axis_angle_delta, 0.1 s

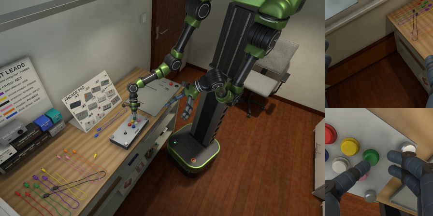R 558 -263 83, -6 -9 -99, -50 -86 10, 23, tips 0 -20 145, 12 19 147, -12 20 147. L 597 165 522, 85 5 -53, -16 -93 -34, 126, tips 0 75 145, 12 -75 147, -12 -74 146. Base. Camera 1092 574 1184, -49 -50 -72, -76 65 7

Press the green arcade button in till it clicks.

right position: -0.4 -0.8 -0.4; rotation: -0.95 0.31 -0.01 1.8; gripper: 2.3; thumb: 0.0 0.0 0.0; index: 0.0 -0.1 0.0; middle: 0.0 -0.1 0.0
left position: 0.1 0.0 0.0; rotation: -0.93 -0.37 0.00 0.1; thumb: 0.0 -0.1 0.0; index: 0.0 0.0 0.0; middle: 0.0 0.0 0.0
base: 0.0 0.0 0.0
